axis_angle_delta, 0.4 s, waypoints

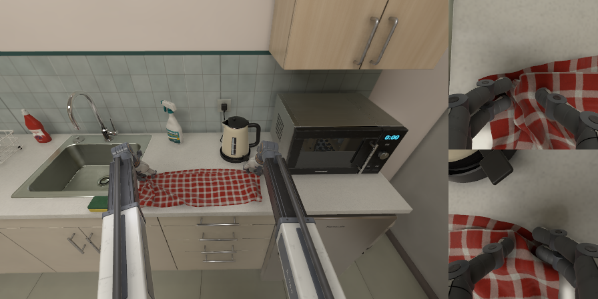R 777 -10 25, 32 22 -92, 17 -97 -17, 22, tips 0 -19 145, 12 18 147, -12 22 146. L 658 506 24, 33 -3 -94, 18 -98 9, 26, tips 0 22 146, 12 -21 147, -12 -21 146. Camera 46 15 763, 76 13 -63, 16 -99 0

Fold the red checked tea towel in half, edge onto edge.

right position: 0.0 0.0 -0.2; rotation: 0.86 0.37 -0.36 0.1; gripper: 2.2; thumb: 0.0 0.1 0.0; index: 0.0 0.0 0.0; middle: 0.0 0.2 0.0
left position: 0.1 -0.5 0.2; rotation: -0.98 -0.18 -0.09 4.7; gripper: 3.8; thumb: 0.0 0.5 0.0; index: 0.0 -0.6 0.0; middle: 0.0 -1.0 0.1
